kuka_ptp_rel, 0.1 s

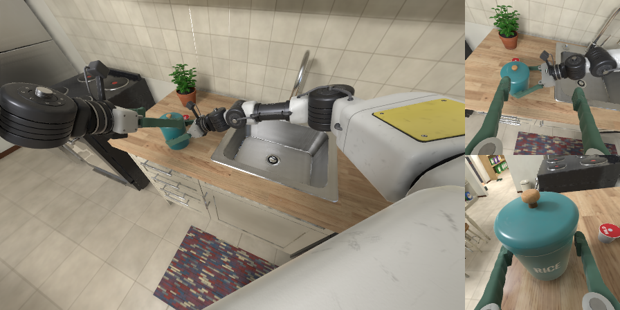R joints 101 24 -100 73 -10 0 -100, 779 4 64, 52 72 -47, 81 -59 0, 124. L joints 101 31 -57 118 -70 -31 -65, 622 27 266, 59 -57 -57, -70 -72 0, 124. Torso joints 478. Camera 181 -29 555, 59 -24 -77, -38 -92 0

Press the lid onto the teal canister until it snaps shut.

R: PTP_REL {A1 0.63, A2 3.01, A3 0.17, A4 4.04, A5 -0.50, A6 -0.97, A7 0.15}
L: PTP_REL {A1 -0.04, A2 0.04, A3 0.02, A4 -0.01, A5 0.04, A6 0.03, A7 -0.07}
